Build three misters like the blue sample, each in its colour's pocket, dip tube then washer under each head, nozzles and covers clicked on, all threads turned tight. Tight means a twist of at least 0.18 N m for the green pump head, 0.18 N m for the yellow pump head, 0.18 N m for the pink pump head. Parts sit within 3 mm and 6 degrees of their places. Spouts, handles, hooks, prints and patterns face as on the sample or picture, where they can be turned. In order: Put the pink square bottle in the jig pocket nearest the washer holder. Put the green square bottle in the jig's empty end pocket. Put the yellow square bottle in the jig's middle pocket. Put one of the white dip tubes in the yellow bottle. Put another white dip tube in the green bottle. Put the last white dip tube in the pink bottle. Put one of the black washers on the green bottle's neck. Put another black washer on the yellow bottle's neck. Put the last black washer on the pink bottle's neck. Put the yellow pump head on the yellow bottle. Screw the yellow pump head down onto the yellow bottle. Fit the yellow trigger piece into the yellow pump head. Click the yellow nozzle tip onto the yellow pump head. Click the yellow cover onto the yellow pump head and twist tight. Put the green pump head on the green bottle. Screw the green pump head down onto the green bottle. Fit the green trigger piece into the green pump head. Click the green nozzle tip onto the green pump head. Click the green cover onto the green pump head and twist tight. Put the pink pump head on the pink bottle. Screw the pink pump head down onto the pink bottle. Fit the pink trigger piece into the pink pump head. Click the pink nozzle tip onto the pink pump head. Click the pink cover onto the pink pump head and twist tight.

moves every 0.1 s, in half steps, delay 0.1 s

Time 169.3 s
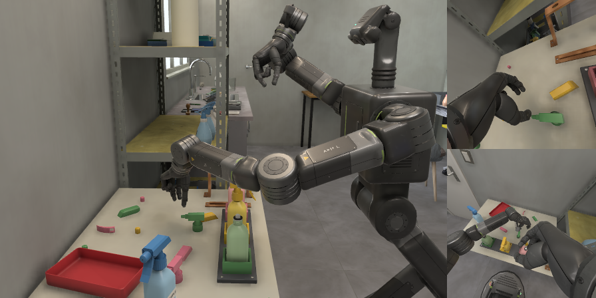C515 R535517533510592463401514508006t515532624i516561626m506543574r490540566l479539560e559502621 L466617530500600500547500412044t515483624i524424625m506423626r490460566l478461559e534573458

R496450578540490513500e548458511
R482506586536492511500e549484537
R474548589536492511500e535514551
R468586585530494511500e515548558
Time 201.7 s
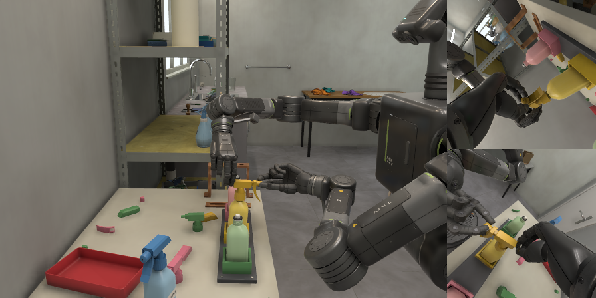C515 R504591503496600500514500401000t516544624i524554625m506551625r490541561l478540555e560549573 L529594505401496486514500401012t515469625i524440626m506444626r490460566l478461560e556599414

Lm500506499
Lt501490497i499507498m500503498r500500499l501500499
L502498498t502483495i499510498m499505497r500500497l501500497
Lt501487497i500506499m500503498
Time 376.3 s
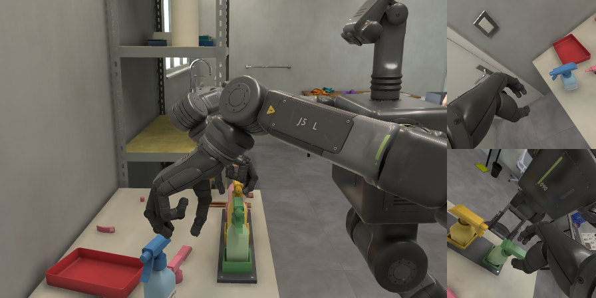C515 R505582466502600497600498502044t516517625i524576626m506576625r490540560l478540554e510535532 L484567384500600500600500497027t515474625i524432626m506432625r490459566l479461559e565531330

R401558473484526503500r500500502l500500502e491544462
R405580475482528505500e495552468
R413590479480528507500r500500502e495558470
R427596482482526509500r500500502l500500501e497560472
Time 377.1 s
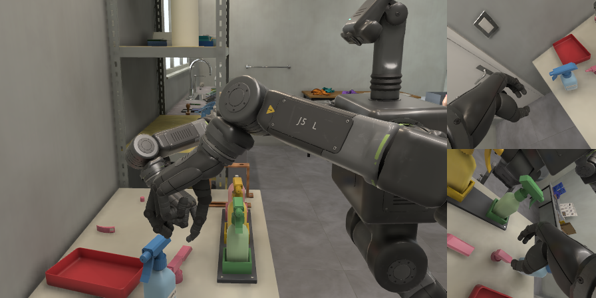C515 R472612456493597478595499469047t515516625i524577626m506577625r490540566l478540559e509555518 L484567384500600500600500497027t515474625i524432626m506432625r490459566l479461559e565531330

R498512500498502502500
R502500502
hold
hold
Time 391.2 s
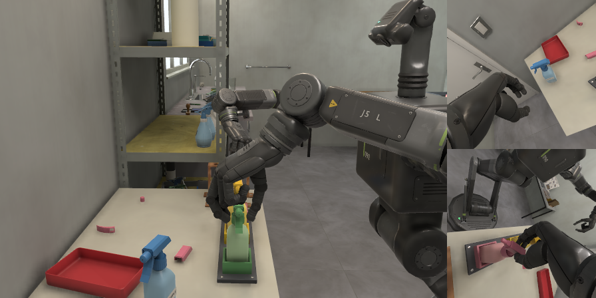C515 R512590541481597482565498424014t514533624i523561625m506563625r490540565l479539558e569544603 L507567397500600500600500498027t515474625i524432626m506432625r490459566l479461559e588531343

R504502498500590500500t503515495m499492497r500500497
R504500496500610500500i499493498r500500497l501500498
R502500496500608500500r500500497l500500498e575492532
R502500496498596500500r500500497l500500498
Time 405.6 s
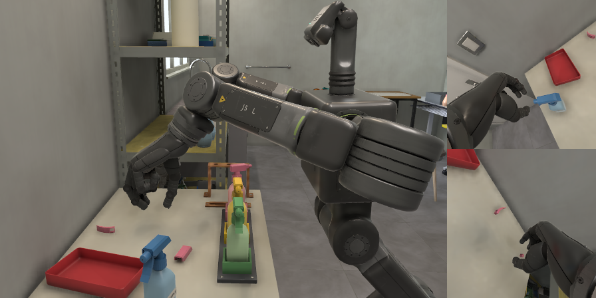C515 R440607537497591540400499495021t515522624i515572625m506543574r490540566l479539560e500525582 L465567413500600499600500498027t515474625i524432626m506432625r490459566l479461559e548532359

hold
hold
hold
hold
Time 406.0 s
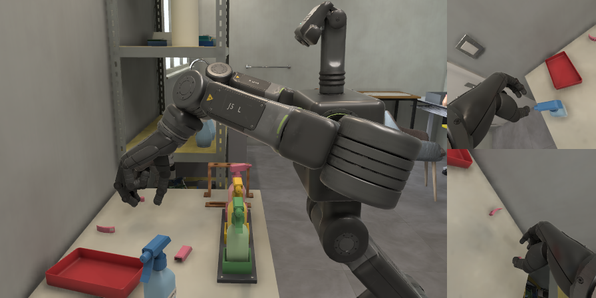C515 R439605538497591541400499495021t515522624i515572625m506543574r490540566l479539560e498525583 L465567414499600500600501498027t515474625i524432626m506432625r490459566l479461559e546532359

hold
hold
hold
hold
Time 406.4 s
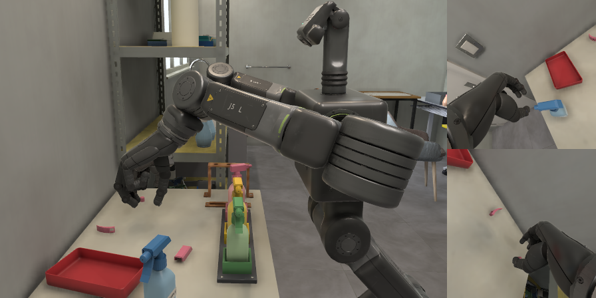C515 R438606538497591541400499495021t515522624i515572625m506543574r490540566l479539560e498525582 L464567414500600500600500498027t515474625i524432626m506432625r490459566l479461559e545531360

hold
R488498490502488500500
R467502479502472500500
R447502466506450502500
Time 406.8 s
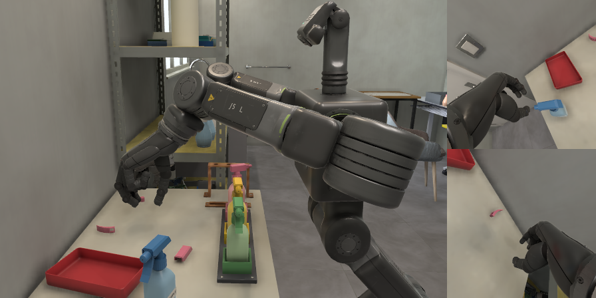C515 R435606536494591541401499487021t515522624i515572625m506543574r490540566l479539560e497526581 L464567414500600500600500498027t515474625i524432626m506432625r490459566l479461559e545531360

R437500460506430502500e496508496
R435504458508416504500e498514504
R437512462508412506500e496534512
R447524468506414508500e494538508
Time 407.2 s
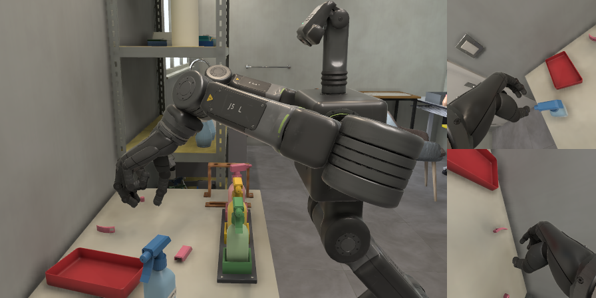C515 R421608527472588537421501439021t515522624i515572625m506543574r490540566l479539560e496530581 L464567414500600500600500498027t515474625i524432626m506432625r490459566l479461559e545531360

R453532473504420508500e492520492
R463532479502432506500e487504474
R474526485502452506500e489504474
R480520491500464506500e492524490
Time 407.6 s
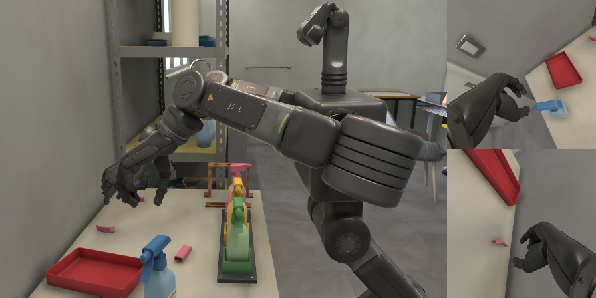C515 R413614522454586523456500410021t515522624i515572625m506543574r490540566l479539560e494532578 L464567414500600500600500498027t515474625i524432626m506432625r490459566l479461559e545531360

R484524492500470506500e496554510
R484524494500472504500e501580522
R486526494502470504500e503596520
R486532496502468504500
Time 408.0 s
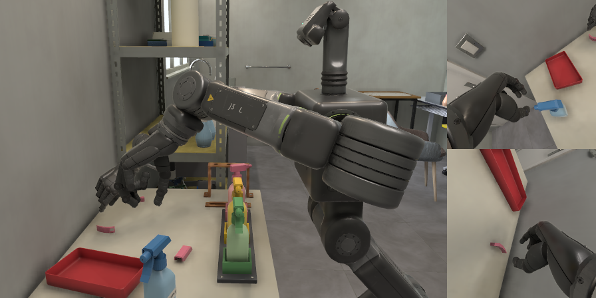C515 R409619519449585513475500403021t515522624i515572625m506543574r490540566l479539560e494546580 L464567414500600500600500498027t515474625i524432626m506432625r490459566l479461559e545531360

R490538496500470504500
R496530500500480502500
R500510500500490502500
hold
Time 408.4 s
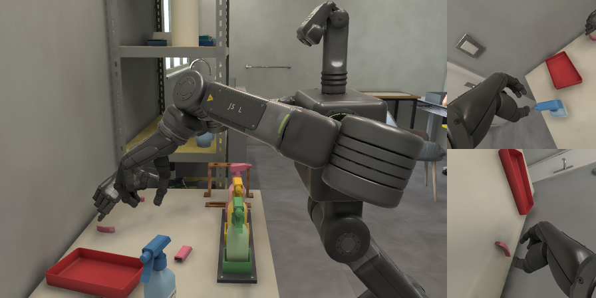C515 R407625518446584506489500401021t515522624i515572625m506543574r490540566l479539560e495558580 L464567414500600500600500498027t515474625i524432626m506432625r490459566l479461559e546531360

hold
hold
R500514502t500505500i500496500
R500530502
R502544502i500496500
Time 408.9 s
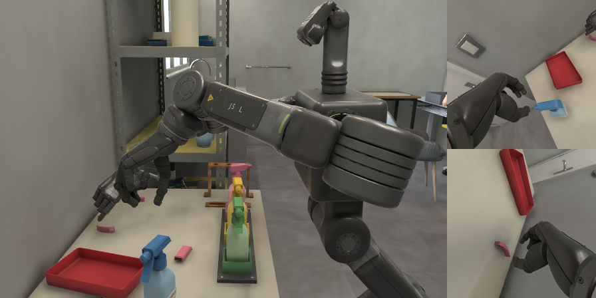C515 R407626518446584506490500401017t515524624i515570625m506543574r490540566l479539560e495561579 L464567414500600500600500498027t515474625i524432626m506432625r490459566l479461559e545531360

R500542502t500504500i500496500
R502538502t500504500i500496500
R502528500t500504500i500496500
R502514502t500504500i500496500
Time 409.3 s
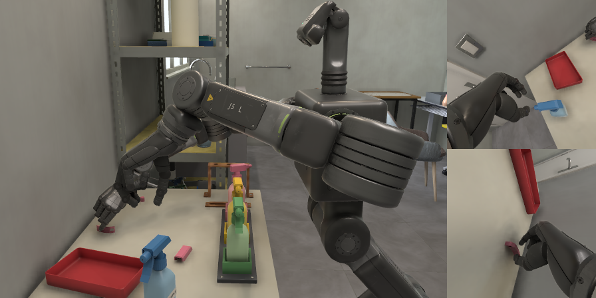C515 R407634518446584506490500401011t515529624i515566625m506543574r490540566l479539560e495566578 L464567414500600500600500498027t515474625i524432626m506432625r490459566l479461559e545531360

Rt500504500i500496500
Rt500504500i500496500
Rt500504500i500495500
Rt500504500i500495500
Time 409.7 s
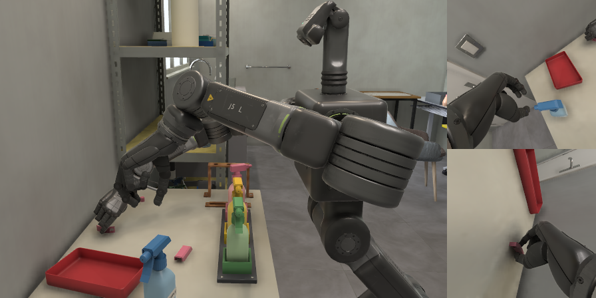C515 R407636518446584506490500401003t515534624i515561625m506543574r490540566l479539560e495568577 L464567414500600500600500498027t515474625i524432626m506432625r490459566l479461559e545531360

Rt500504500i501495500
Rt500504500i501495500
Rt500501500i500497500
Rt501504498i501495498m500500499r500500499
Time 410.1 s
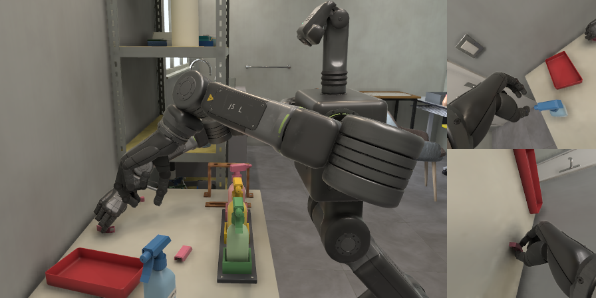C515 R407636518446584506490500401000t515537625i516557626m506543574r490540566l479539560e495567577 L464567414500600500600500498027t515474625i524432626m506432625r490459566l479461559e545531360

R502496502t501509497i501492497m500500497r500500497l500500498
Rt501512496i502490496
R500496500m500500497r500500497l501500497
Ri502489496m500500497r500500497
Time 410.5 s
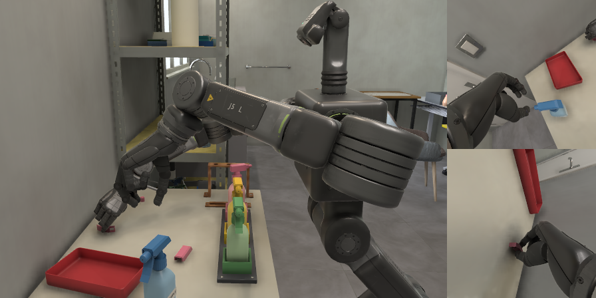C515 R407636518446584506490500401000t515538624i516555625m506543572r490540564l479539558e495567577 L464567414500600500600500498027t515474625i524432626m506432625r490459566l479461559e545531360

Rm500500497r500500497l501501497
Rm500500497r500500497
R502490502
R502474502t502511496m500500497r500501497l500500498
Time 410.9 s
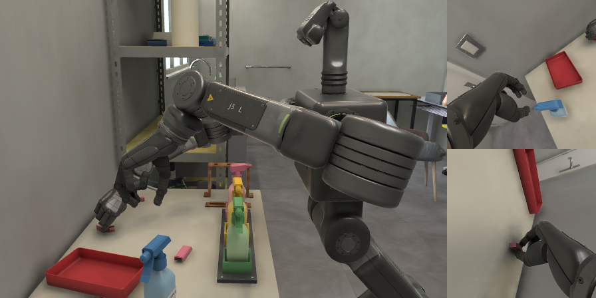C515 R407636518446584506490500401000t515538624i517555625m506543568r490540560l479540554e495567577 L464567414500600500600500498027t515474625i524432626m506432625r490459566l479461559e545531360

R508448500e497454518
R522420493m500500497l500501498e497426530
R542394487e503396540
R561382480500502498500m500501498r499501499l500501499
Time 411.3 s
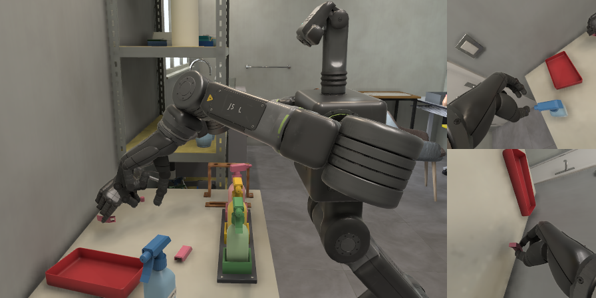C515 R410622517446584506490500401000t515539624i517555625m506544564r490541558l479541552e495554582 L464567414500600500600500498027t515474625i524432626m506432625r490459566l479461559e545532360

R575378474500508492500
R581384472501516480500
R581386470501526470500m500501499r500501499l500501499e518376487
R581386470501534462500e521386479
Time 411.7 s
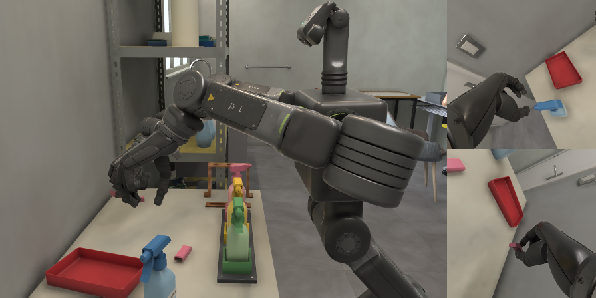C515 R426599511456589511480502402000t515539624i517555625m506545563r490542557l478541551e498528585 L464567414500600500600500498027t515474625i524432626m506432625r490459566l479461559e545532360

R585388470499538454500e523402477
R587386469495542450500e523420479
R589392473490544448500e526432483
R589392475486546446500e528440489 L502498504
